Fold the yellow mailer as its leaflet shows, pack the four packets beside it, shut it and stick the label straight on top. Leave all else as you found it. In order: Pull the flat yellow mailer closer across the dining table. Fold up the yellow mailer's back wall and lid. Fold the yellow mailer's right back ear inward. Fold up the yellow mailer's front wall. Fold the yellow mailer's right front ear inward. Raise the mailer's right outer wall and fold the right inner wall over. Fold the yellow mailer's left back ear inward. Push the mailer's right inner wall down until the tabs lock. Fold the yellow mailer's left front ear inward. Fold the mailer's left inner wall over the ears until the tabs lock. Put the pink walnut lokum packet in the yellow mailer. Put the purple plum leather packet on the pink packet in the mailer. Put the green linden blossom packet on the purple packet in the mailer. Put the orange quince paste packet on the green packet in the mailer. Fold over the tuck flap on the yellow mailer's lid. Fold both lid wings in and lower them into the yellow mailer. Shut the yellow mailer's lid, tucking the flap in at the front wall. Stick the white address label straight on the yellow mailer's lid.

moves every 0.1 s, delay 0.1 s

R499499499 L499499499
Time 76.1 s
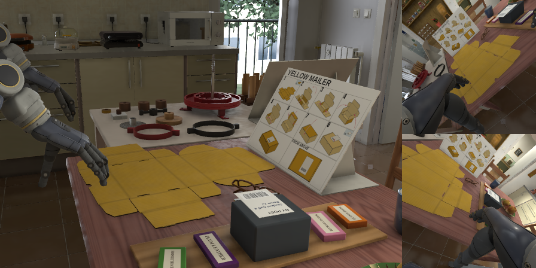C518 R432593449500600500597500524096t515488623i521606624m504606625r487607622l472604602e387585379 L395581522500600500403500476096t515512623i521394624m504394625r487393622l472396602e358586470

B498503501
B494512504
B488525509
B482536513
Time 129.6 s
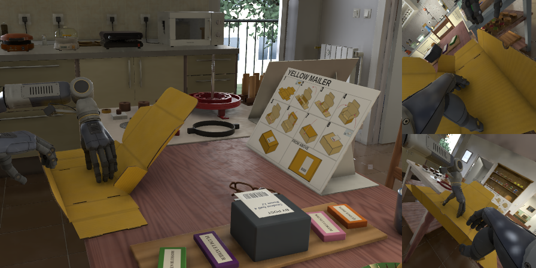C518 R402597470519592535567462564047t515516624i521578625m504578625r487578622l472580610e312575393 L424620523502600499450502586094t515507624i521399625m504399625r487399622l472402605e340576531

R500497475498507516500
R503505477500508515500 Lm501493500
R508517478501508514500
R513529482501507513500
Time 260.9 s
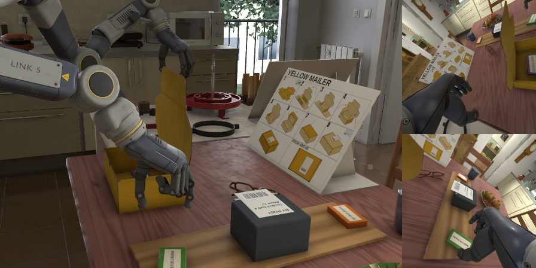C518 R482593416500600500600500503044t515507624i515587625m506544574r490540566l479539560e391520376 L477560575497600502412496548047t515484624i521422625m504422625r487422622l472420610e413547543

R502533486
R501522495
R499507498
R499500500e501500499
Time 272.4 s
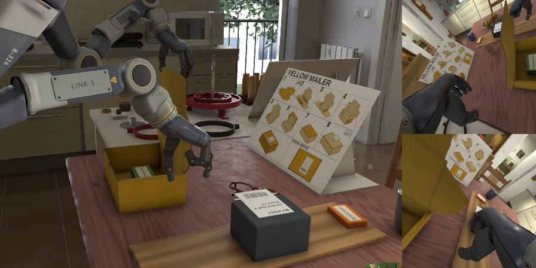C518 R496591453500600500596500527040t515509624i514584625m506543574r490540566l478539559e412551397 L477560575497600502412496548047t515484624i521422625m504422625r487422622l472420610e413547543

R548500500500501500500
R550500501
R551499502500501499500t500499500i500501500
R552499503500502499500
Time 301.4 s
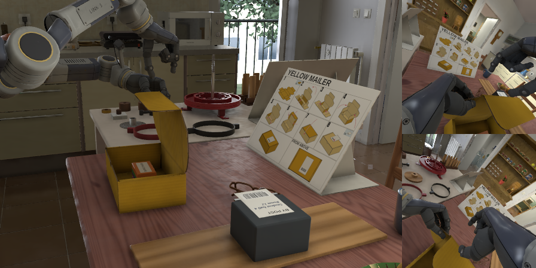C518 R472550532508599506577489563034t515513624i515580626m506544574r490540566l478539559e415532446 L468572541530537412405499468000t516462625i520450623m504449624r488448621l473448609e367557530

hold
R503499482503502503500
R507499465506504505500
R510499453509506506500
R511499447510507507500
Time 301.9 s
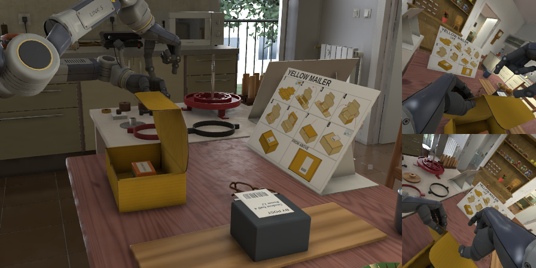C518 R474550522504599512580489559034t515513624i515580626m506544574r490540566l478539559e417539437 L468572541530537412405499468000t516462625i520450623m504449624r488448621l473448609e367557530

R511500447510507508500
R510501451510507507500i500499500
R509502455510507506500t500504500i500495500m500500499r500500499l501500499e496519470
R508503457511508507500t500501500i500499500m500499500r500500501l501500500
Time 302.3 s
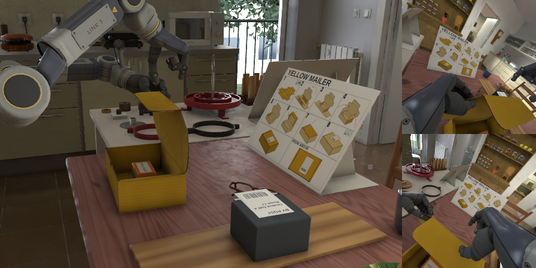C518 R479550501496596528587489548034t515513624i515580626m506544574r490540566l478539559e416549422 L468572541530537412405499468000t516462625i520450623m504449624r488448621l473448609e367557530

R507504462511508507500 L499498499
R505505466510508506500m500500501r500500501 L498496499t500476490i499510495m501507496
R504506469510509506500 Lt500491498i500504499m500503499r500501500
R503507471511510506500t500501500i500499500 L499497499t500501500i500499500m500499500r500499500l500499500
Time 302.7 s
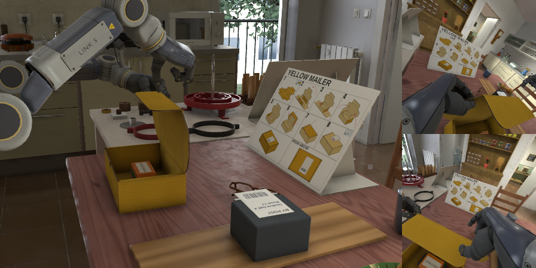C518 R482552485492589544593491535032t515514624i515579626m506543574r490540566l479539559e411557414 L468572541530537412405499468000t516462625i520449623m504449624r488448621l473448609e367557529

R503507471512510505500 Lt500502500i501498500m500498500r500497500l500498500
R503508471512511504500 Lt500499500i500500499m500500499r500499500l500499500
R502509472512511504500 Lt500500499i500499500m500499500r500498500l500499500
R501509473512511504500i500499500 L498499500501499500500t500503499i500496500m500496500r500496500l500496500
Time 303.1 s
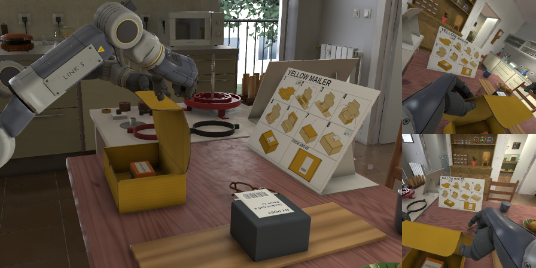C518 R484555473494579561598494517031t515515624i515578626m506544574r490540566l479539559e403566409 L468571541530537412405499468002t516464626i520448623m504447624r488446621l473446608e367557529

R501509474512511504500t500501500 L495499504502495500500t500511498i500486501m500487501r500492500l500491500
R501509476512510503500i500499500 L491499508503490501500t500504499i501492501m500494500r500495501l500493501
R501508481511509502500t500501500 L488500512504486502500t499508500i501488502m500490501r500490501l499489501
R501507484509509501500i500499500 L486499514505483502500t499503500i500494501l499492500
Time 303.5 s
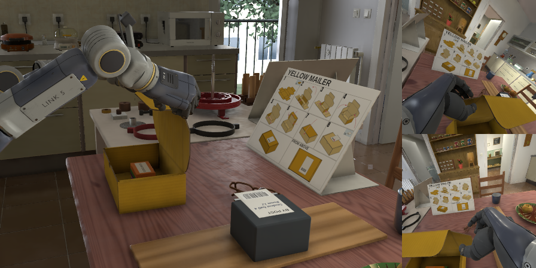C518 R485559462501566575600497501030t515516624i515577626m506544575r490540566l479539559e394572407 L466571544538541417409499458018t516471624i521438624m504439625r488440621l473438609e362563525

R501508487508508501500t500505500i500495499m500500499r500500499l500500499 L486499515505482502500t499505500m500493500r500492500l500492500
R501508489508507500500t500503500i500498500m499500500r500500499l499500500 L486499514504483502500t500502500i500498500
R501510491508507500500t500504500i500495500m500500499l499500500 L488500512504485502500t500504500i500497500m500496500r500496500l500495500
R500512495507506500500i500499500m500500501r500500501l500500501 L491500509503488502500r500497500
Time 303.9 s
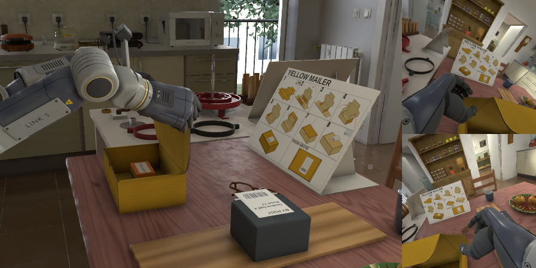C518 R486562457510556582599499489025t515519624i515574625m506544574r490540566l478539559e387576408 L461572551557548433424500435028t515475624i521432625m504432625r488431622l473430609e354571519

R500514505505504500500t500504500i500495500m500500499r500501500l501500500 L495499505501493501500t500502500
R501515514503503500500t500502500i500498500m500500501r500500501l501500500
R502515521502502500500t500503500i500496500m500500499r500500499
R501515523t500509498i501490498m500500498r500500498l500500498
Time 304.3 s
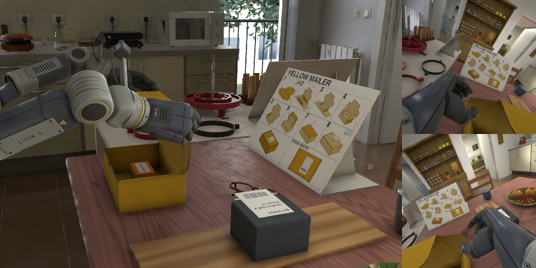C518 R487568461515550585598500483021t515522624i515571625m506544574r490540566l479539559e383578409 L460572553562550439430500429033t515477624i521429625m504430625r488429622l472427609e353572517

R500509514t500501500i499500500m500500501r499500500l500500501
Ri500503500m500500501r500500501l500500501
Ri499506501l500500501
hold
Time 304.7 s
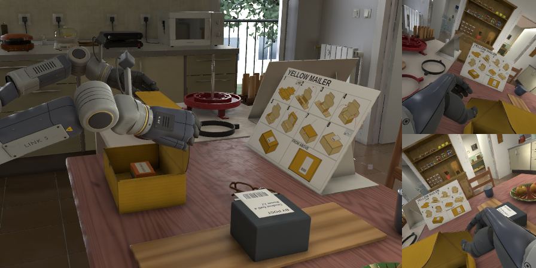C518 R488572466515550585598500482018t515524624i515570625m506543574r490540566l479539560e383578410 L460572553562550439430500429033t515477624i521429625m504429625r488429622l472427609e353572517

R499499500
hold
R499499501 L499500500
L498500501
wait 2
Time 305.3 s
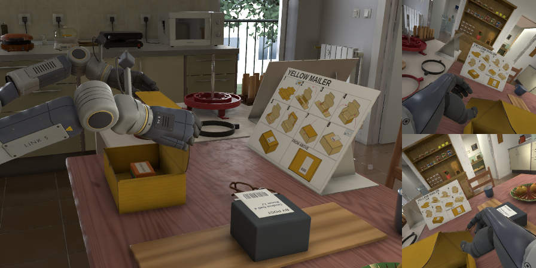C518 R488572466515550585598500482019t515523624i515571625m506543574r490540566l479539560e383578410 L459572553562550439430500429033t515477624i521429625m504429625r488429622l472427609e353572518

hold
R500501503500499500500t500503500i500497500 L502501497500502500500t500497500i500501500r500502500l500502500
R501503506500498500500t500508499i501492499m500500498r500500498l500500499 L504503495500503500500t501492499i500504500m500502500r500505500l500505500
R502504509500497500500t500502500i500497500m500500501r499500500l501500500 L505504494501503500500t500498500i500501500m500501500
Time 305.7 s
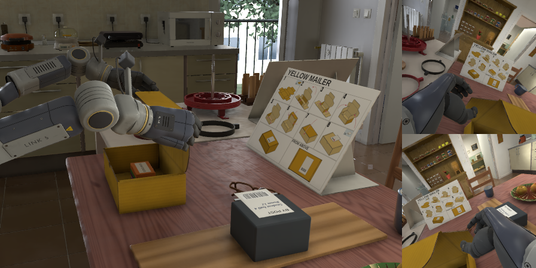C518 R488572467514550586599500483018t515524624i515570625m506543574r490540566l479539560e384578410 L460572552560550438428500430031t515476624i521430625m504430625r488430622l472428609e354572518

R502505509500497500500t500508498i501492498m500500499r500500499l500500499 L506505494501504500500t501491498i500505499m500503499r500505500l500505500
R501503506500498500500t500500501i500499501m500500501r500500501l500500501 L504503495500503500500t499500501i500503500m500503500
R500501502t500502501i500497501 Lt500498500i500504500m500504500r500503500l500503500
R500499500500499500500t500497501i500502501 L499499499t499500501i500503501m500504501
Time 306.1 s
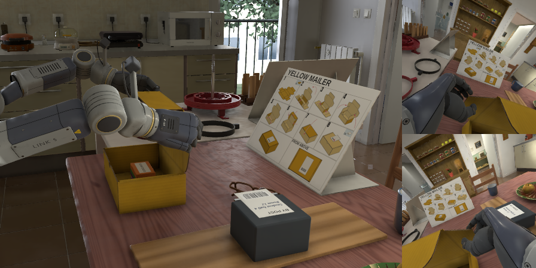C518 R489574470511550586599500487009t515530624i516564625m506543573r490540566l478539559e385577411 L462574550558550436425500433022t515470624i521434625m504433625r488435622l472433609e355571518

R499499500t501511497i501489496m500500499r500500499l501500498 L499499499t500499500i500501500m500499500
Rt500501500i500499500m500500501r499500500l501500500 Lt501489497i500505498m500502499
Rt500503500i500498500r499500500 Lt500498500i500504500m500504500r500503500l501503500
Rm500500501r500500501 Lt500498500i500502500m500502500
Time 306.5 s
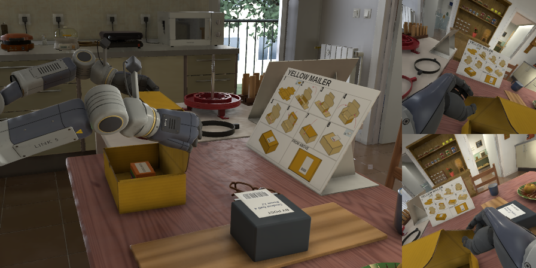C518 R489574470510550586599501488003t516534623i516560625m506543574r490540566l479539559e386577411 L462574550558550436425500433014t516466623i521438624m504435625r488437622l472435609e355571518

Rt500510497i501490497m500500497r500500498l500501498 Lt500492498i500505499m500503499
Rt500501500i500498500m500500499r501500500l500500499 Lt500501501i501500500m500502500
Rt501507498i501493498m500500498r500500498l500500499 Lt500497499i500503500m500502500
Ri501496499m500500497r500500497l500500497 Lt501492497i500505498m500503499
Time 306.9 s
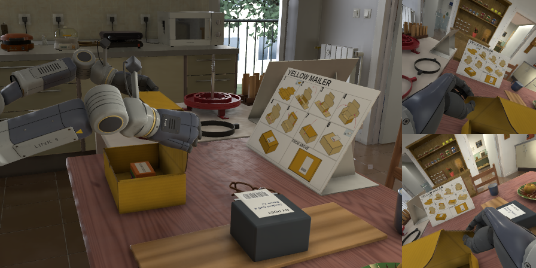C518 R489574470510550586599501488000t515537623i516556624m507543573r490540565l479539558e386577411 L462574550558550436425500433008t516463623i521441625m504439625r488439622l473437609e355571518

Rt501508498i501492498l501500497 Lt500500501i500502500m500504500r500503500l500503500
Rt501513495i502487495m500500497r500500497 Lt500499500m500501500r500505500l500504500
Rt501516494i502486494m500500497r500500497l501501498 Lt500493498i500503499m500502500l500504500
Rm500500497l501501498 Lt502482492i499509496m500504498
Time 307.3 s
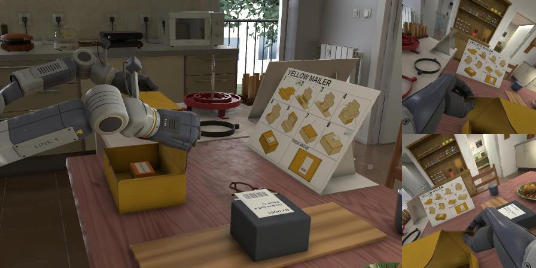C518 R489574470510550586599501488000t516540622i517553624m507543569r490540562l479539556e386577411 L462574550558550436425500433004t516461623i521443625m504441625r488442622l473440609e355571518

Rt502516494i503484493m500500497r500500497l500501498 Lt501488496i499506498r500503499l500503500
Rt503520491i504480490m500500497r500501497l500500498 Lt501489496i499506498r500504498
R499499499500501499500t503521491m500500497l500500498 Lt502489496
R496500500500504500500t503522490i504478489r500501498l500501498 L496500498500495500500t502487495i500508498m501505499l500501500
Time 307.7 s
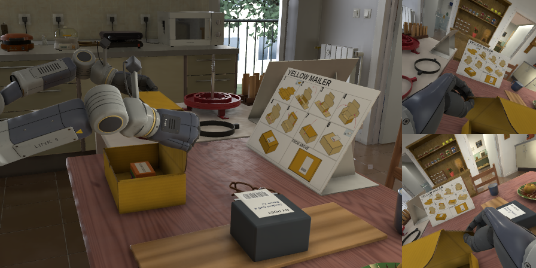C518 R489574470511550586599500487000t515541622i517553624m507544565r490541558l479540553e385577411 L462574550558550436425500433000t515458622i520445624m504442624r487444621l473444609e355571518

R493500500500507500500m500501498 L492500495500490500500t502486494i500508497m501505498
R488500501500511500500 L489500493500486500500t502484494i500509497
R484500502500515500500r500501499l500501499 L488500491499485500500t502483493i499510496m500506498r501503499l500501500
R481500503500517500500 L489500489499485500500t502482492m500506497
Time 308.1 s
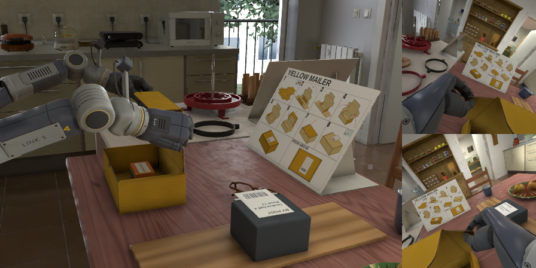C518 R485574470525550583596500471000t516541622i517553624m507545563r490541557l478541551e378580412 L459574549569550448439500420000t515457622i521445624m504442625r487443622l472444609e347576511

R480500505500518500500 L490500487500485500500t503481491i499511495m500508497l500501500
R477502507500517500500r499502499 L489501484500485501500t503480491i500512495r501505498l500501500
R475503510500515500500 L488502480499485501500i500513495
R475504514500514500500 L488503476499485500500
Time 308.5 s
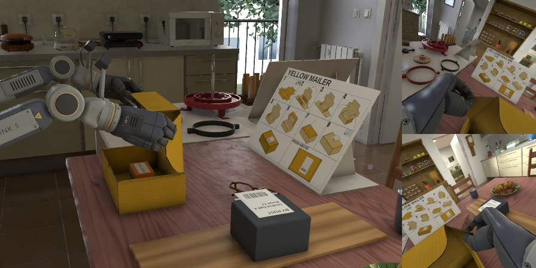C518 R477575472545550574585500448000t517541623i517553624m507545563r490543556l478542551e367582414 L454575544579551465460500408000t515457622i522445624m504442625r488443622l472446609e338580504

R476505518500513500500 L489504472500486500500
R478506517500509500500 L493505469500487500500
R480509514500505500500 L497505469499489500500t502479490i498514494m500507497r500501500
R479514508500502501500 L495508475499494500500
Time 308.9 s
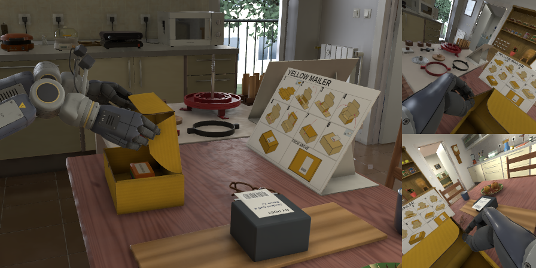C518 R469576476558549565575499434000t518540623i517554624m507545563r490543556l478542551e363583414 L450577533584551482479500402000t517458623i522444625m504445624r488447620l472446609e331581499

R478521503 L490511484500498500500
R479526501 L486516489i499514494m500502499r500501500
R481530501 L485519489
R483535500 L486523490
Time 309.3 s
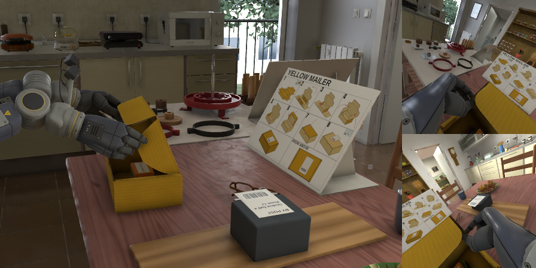C518 R461583475559548564574499433000t517539623i518553624m507545563r490543556l478542551e356584409 L444583529585550485483501402000t515459623i521444625m504446624r488447621l472446609e322583501

R486536500499496503500 L487526492t503476488r500501500
R491530502 L490525493
R496520504 L494520494
R498513505 L498513495
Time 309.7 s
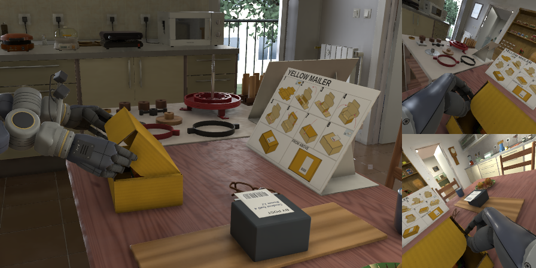C518 R457592473559548565575499434000t514537624i518552623m507545563r490543556l478542551e351583406 L439592528586549485482501402000t515459623i521445624m504446624r488448621l472446609e314584504

L500508496
R499506506
Rt506527488
L501504497
Rt505524490i502482492m500501499 Lt503481492i499510497m500501500r500501500
Rt505518493i501488495 Lt501493498i500504499
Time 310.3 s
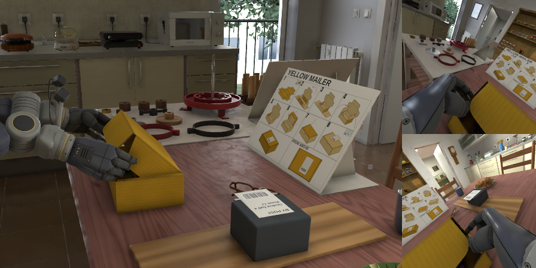C518 R458593473558548565575499434000t514537624i518552623m507545563r490543556l478542551e351583406 L439593528586549485482501402000t515459623i521444624m504446624r488448621l472446609e313584504

Rt505514495i500491497 L501504497499502502500t500501500i500499500m500499500r500499500l500499500
Rt505511497i500494498 Lt500502500i500498500m500498500r500497500l500497500
Rt505509497i500496499 Lt500503499i500496500m500496500r500495500l500496500
Rt505508498i500498500
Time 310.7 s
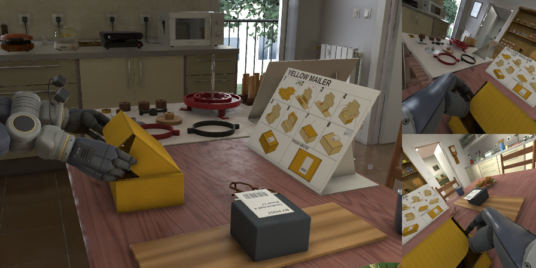C518 R458593473557549566576499435000t514536624i517553624m507546562r490543556l478542551e351583406 L439594527585550484481500402003t515461624i521442624m504444624r488446620l472443609e313584504

Rt505507498i500499500m500499501r500500501
Rt504506499r500499501l501499501
Rt503505499i499499500m500499502r500499502l501499502 Lt500508501i500496500m500496500r500494500l500494500
Rm500500502 Lt500510502i500494501m500495501r500493501l500493500
Ri499499500m500500502r500500502 Lt500512502i499492501l500493500
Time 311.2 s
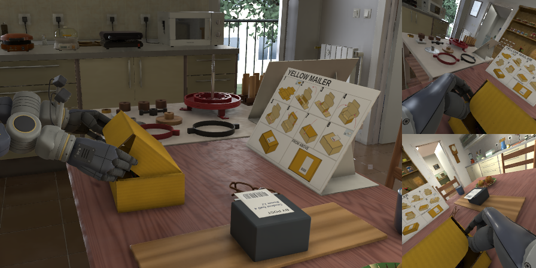C518 R457593474557549566576499435000t515537624i517554624m507544564r490542557l479541552e351583406 L439594527585550483481500402010t515464623i521438624m504440624r488441621l472439609e313584504

Rt503504499m500500502l500499501 Lt500510502i500495501r500497501
Ri500499500m500499502r500499501l500499501 L499500498t501508501i500501500m500499500
Rt502504499r500499501l500499501 L489498497i500504500m500499500
L478496499t502504500i500502500m500498500r500498500l500498500
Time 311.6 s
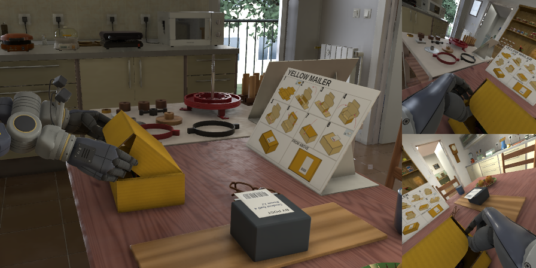C518 R457593474556549566576500435000t516537624i516555625m507544566r490542559l478540553e351583406 L438594527585550483480500402024t514474625i521434625m504437625r488437622l472434609e311583505

Rm500500501r500500501l501500501 L475494506500502500500t500499500
L479493514500505500500t500499499i500497500m500496500r500495500l500496500
Rt500503499 L484492523500508501500
L489491529500510501500t500501500i500495500m500495500r500495500l500496500
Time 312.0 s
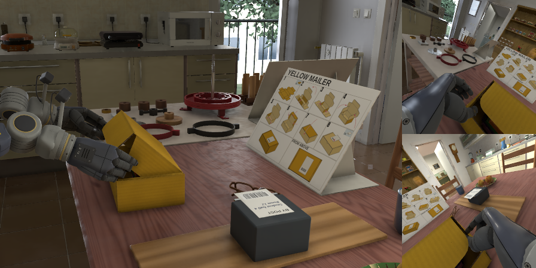C518 R457593474556550566576500435000t516537624i516555625m507544567r490542560l479540554e351583406 L429591530584551479475500403026t515475624i521434625m504434625r488433622l472431609e302582509

L493488527501510501500t500502500l500497500
L496486520503510503500t500504500i500495500m500495500r500496500l500496500
L501484510505511505500t500504500m500496500r500496500l500496500
L505483503506512507500t500504500i500497500m500496500r500496500l500496500
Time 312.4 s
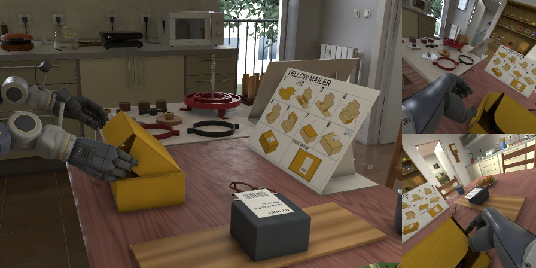C518 R457593474556550566576500435000t515536624i516555625m507544567r490542560l479540554e351583406 L426586541578554468461501408033t515477624i521429625m504429625r488429622l472427609e307583505

L507482498507511508500t500504500i500496500m500496500r500496500l501496500
L509481495508511508500t500504500i500496500m500496500r500496500l501496500e541498483
L510481492510511508500t500505500i500495500m500495500r500495500l500495500e542495484
L511481489510511508500e541493487
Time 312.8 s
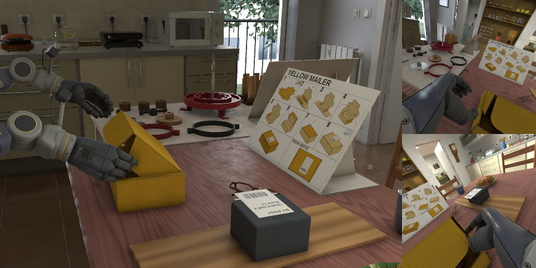C518 R457593474556550566576500435000t515536624i516554625m507544567r490542560l479540554e351583406 L429579539565566462446505416043t515482624i521424625m504424625r488424622l473422609e324582498

L511481489510510508500t500505500i500495500m500496500r500495500l500495500e538491490
L511482488510510507500e535490493
L511484488510510507500t500505500i500495500m500496500r500496500l500496500
L510485489510510507500i500497500
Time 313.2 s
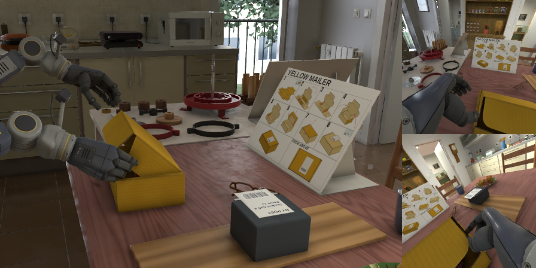C518 R457593474556550566576500435000t515536624i516554625m507544567r490542560l479540554e351583406 L434571534550579464432510427053t515487624i521419625m504419625r488418622l472416609e340578495

L509488488509511507500t500504500i500496500m500496500r500496500l500498500
L509493487508511506500t500503500m500497500l500497500
L510497485507511506500t500503500m500497500r500497500l501499500
L510499483507512507500i500498500l501499500
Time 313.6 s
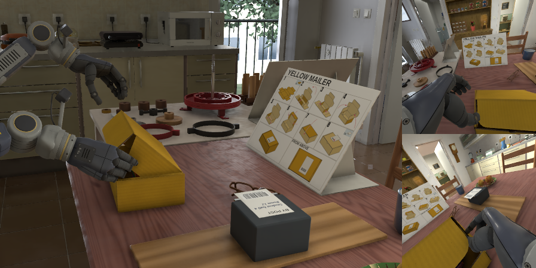C518 R457593474556550566576500435000t515536624i516554625m507544567r490542560l479540554e351583406 L438568529536588468420512441061t515491624i521415625m504415625r488415622l472412609e349574495

L510500482507513507500i500499500l500499500
Rt499503499 L509502481507513507500t500501500i500499500m500499500r500499500l500498500
L509504480507513507500
L509505480507513507500t500501500i500499500
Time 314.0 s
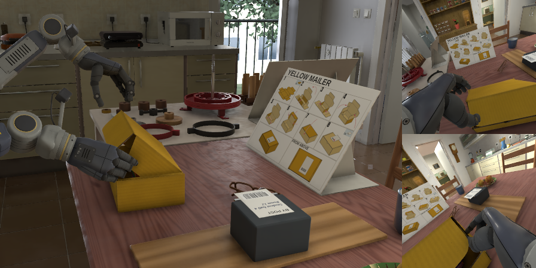C518 R457593474556550566576500435000t515536624i516554625m507544567r490542560l479540554e351583406 L442569521520594473409507459064t515493624i521414625m504414625r488413622l472411609e355570495

L509507481507513506500
Rt500503499 L509508482507512505500
Rt500501500 L507511483506510504500
Rt500499500i500501500 L505514485504508502500
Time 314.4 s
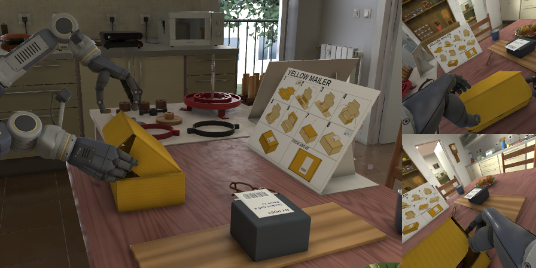C518 R457593474556550566576500435000t515536624i516554625m507544567r490542560l479540554e351583406 L446572513507598481403502477065t515493624i521413625m504414625r488413622l473411609e359568495

Rt500498500i500503500 L503517489502504501500
Rt500500499i500501500 L502517493
Rt500499500i499502500 L500511497
Rt500495500i499506500m500500501r500500501
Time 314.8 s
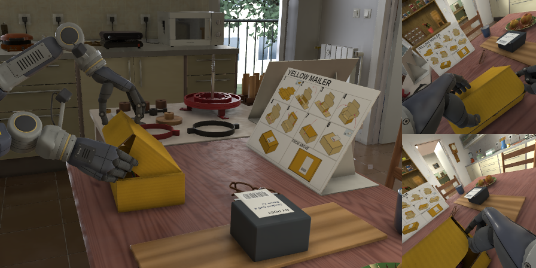C518 R457594474556550566576500435000t515535624i517556624m507544567r490542560l479540554e351583406 L447580508504599483401501483065t515493624i521413625m504414625r488413622l473411609e356570494

Rt500493501i498508501m500500502r500499503l500500502 L499500500
Ri499509501m499501503r500498503l500498503
Rt500498500i499504501m499501503r500498503 Lm501499500
R497499499t501500500i500501500m500500502r500500502l501499502 Lt500499500i500501500m501500500l500501500
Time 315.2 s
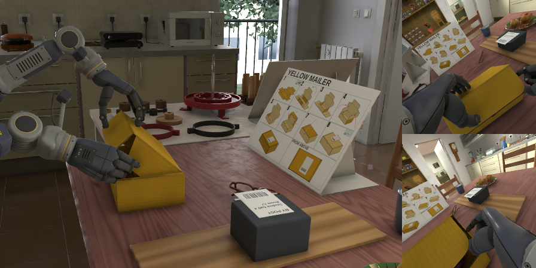C518 R457594474556550566576500436010t514529625i515564625m506544570r490540563l479539557e351583406 L447580509504599483402501483065t515493624i521413625m504413625r488413622l473411609e356570494

R489497494m500500502r500500502l501500502 L499500500500500499500
R481495488t501499500i500501500m500500502 L499500500501500497500t500497500i500503500r500503500l500502500
R483494482500499500500t500499500r500500502 L498502500501500493500t500495500i500502500m500501500r500506500l500505500
R490493478500496500500t500497500i500503500l500501501 L499504500502500489500i500502500m500502500r500505500l500504500
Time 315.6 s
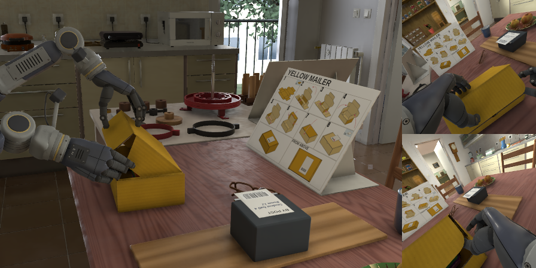C518 R452593471555550566577500436010t515529625i515564625m506544572r490540565l479538559e345583402 L447580509507598484402505482063t515492624i521415625m504413625r488414622l473413609e353572495

R500492473500494500500m500499501 L499505500502500487500t500496500i500503500r500505500l500504500
R508491469500493500500t500496500i500503500 L499505500502500487500t500497500i500503500m500502500l500503500
R510491471499491500500i500503500m500499501 L499506501502500487500t501497500i500503500m500502500r500501500
R509491475497490500500t500497500i500504500 L499506501502500487500t501497500i500503500m500503500l500502500
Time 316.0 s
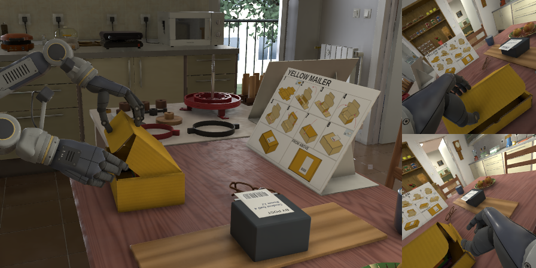C518 R453590459549551571582500443015t515526625i515567625m506544574r490540566l479539560e339581400 L448582509526596487404524483056t515487624i521417625m504416625r488419622l473418609e342577496

R508493481495489500500 L499505500503500487500t500497500i500503500r500501500l500502500
R507495487493487501500t500498500 L499505500503500487500i500503500m500503500l500503500
R506496490491486501500 L500506501502500486500t500498500i500503500
R505496492490485500500i499501500 L500506501502500486500i500504500m500503500l500503500
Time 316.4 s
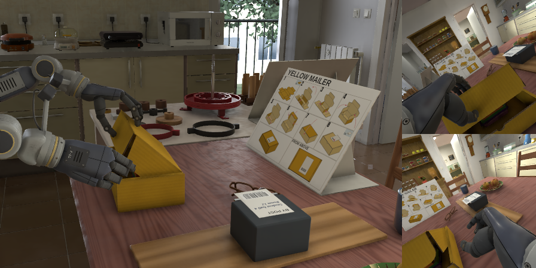C518 R456587451535557574591497459019t515523625i516571625m506543574r490540566l479539560e342582403 L449583509545589491411543485049t514483624i521419625m505419625r488420622l473421609e331581498

R505497492489485499500t500499500 L500505501502500490500t501499500
R505496492489485498500t500499500 L500503500501500494500t501499500i500503500m500503500l500502500
R506496493489484498500i500501500 Lt501499500i500503500l500502500
R505497494489484498500t500499500 Lt501498500l500502500
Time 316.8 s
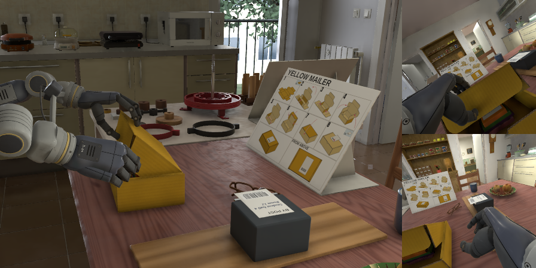C518 R458586447520568570598491481020t515522624i515571625m506543574r490540566l479539560e351583410 L449584509556583493417555486044t515481624i521422625m505422625r488420622l473424609e326582500

R505498494488485497500t500499500 Li499503500m499502500l500502500
R505498494488485496500i500501500 L499501500
R504497494489485495500t500499500 Li499503500
R504497494490486495500 Lt501498500i500504500l500501500
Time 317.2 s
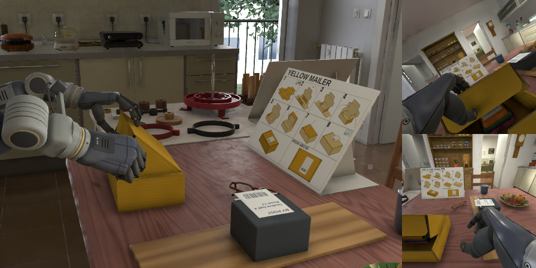C518 R460586444508579561599485507021t515522624i515572625m506543574r490540566l479539560e362583415 L449584509556582493418555486043t515480624i521423626m504423625r488420622l473426609e326582500

R502498497494492496500
hold
hold
R499499500500500500500
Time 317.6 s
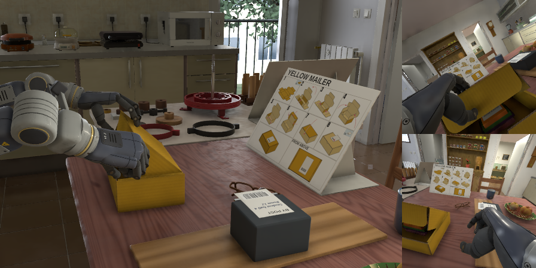C518 R461586443506583555597482518022t515521624i515573625m506543574r490540566l479539560e364582416 L449584509556582493418555486042t515480624i521423626m504423625r488420622l472427609e326582500

Lm501501500
R500499499499499500500t500499500i500501500 Lt500499500
R501499498496494497500
R503498497493489495500
